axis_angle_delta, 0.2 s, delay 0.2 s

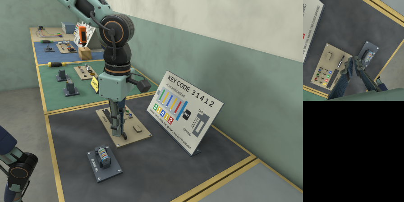R 639 -100 89, 0 -1 -100, -30 -96 1, 8. Camera 698 -536 437, 7 87 -49, 100 -3 9

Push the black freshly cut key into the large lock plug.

position: 1.0 2.6 -0.6; rotation: 0.01 -0.02 -1.00 17.2; gripper: 0.9
